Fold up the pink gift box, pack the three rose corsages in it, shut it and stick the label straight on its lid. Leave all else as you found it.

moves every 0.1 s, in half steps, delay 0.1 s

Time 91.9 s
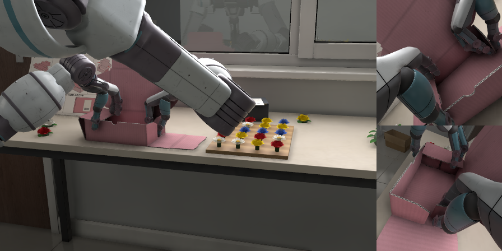C515 R470603610489598483411498546000t524549653i529566656m506565652e521556502 L426592610488596524458517411102t522505653i530383654m506383653e336593518

L489542520481498509500i500499500
L487544519481498509500
Lm499498503
L490544516484496506500
hold
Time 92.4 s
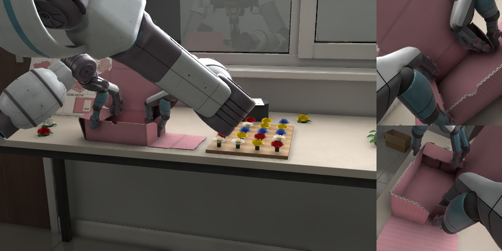C515 R470603610489598483411498546000t524549653i529566656m506565652e521556502 L426592611486597521456513411103t523506653i530382654m508383651e336592521

hold
L488540515484496500500
L485534517486494492500
L485530517487494486500
L486524515488494482500
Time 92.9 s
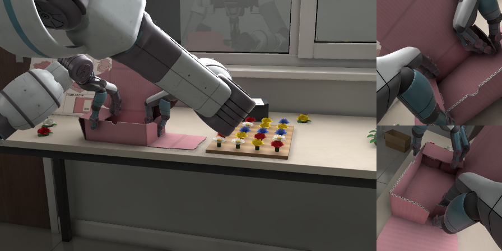C515 R470603610489598483411498546000t524549653i529566656m506565652e521556502 L425592611493598521458516411105t523507652i530382654m508381652e335593518

L482518514489490478500
L477512515491484473500t499497501
L476510514494474476500
L478506511500466485500
L481506507503466495500
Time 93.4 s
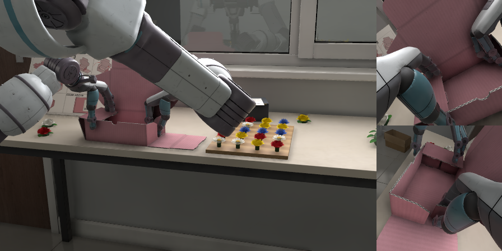C515 R470603610489598483411498546000t524549653i529566656m506565652e522556502 L422591612510597521473523406107t523507653i530382654m508377653e333597510

L482504506507470498500
L482502506511476499500e509512475
L482500506512478501500e504510476
L484500506510480501500
L486502505508480500500
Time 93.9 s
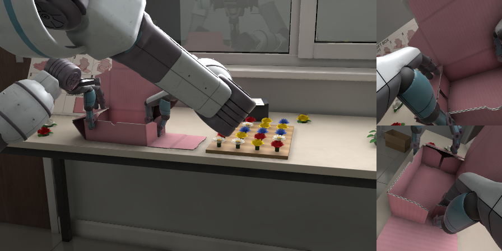C515 R470603610489598483411498546000t524549653i529566656m506565652e522556502 L416589612507594533497533406106t522508653i530381654m506381654e338601501

L486502505508480502500e501504490
L486502505510480503500e481496507
L479506509504474501500e491496512
L472512511498468501500e510496515
L474514512492468500500e509492527
